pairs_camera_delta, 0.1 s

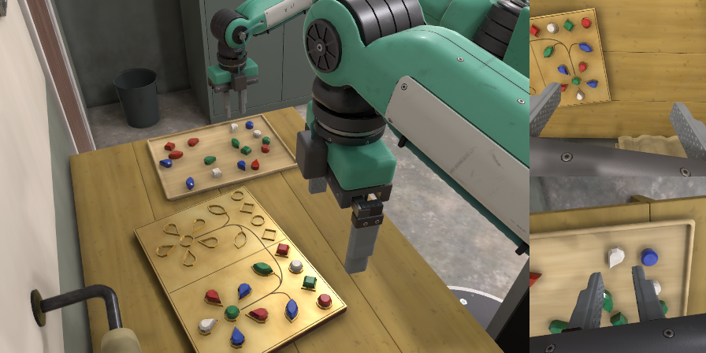R -75 -166 1110, 0 76 65, 89 -29 35, 29. L 77 46 486, 0 76 65, 23 63 -74, 110. Camera 1465, 0 -76 -65

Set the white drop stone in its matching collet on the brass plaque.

R: position x=-3 y=+8 z=+9 rotation rx=+0.0 ry=+15.7 rz=+14.0 | L: position x=+3 y=+3 z=-4
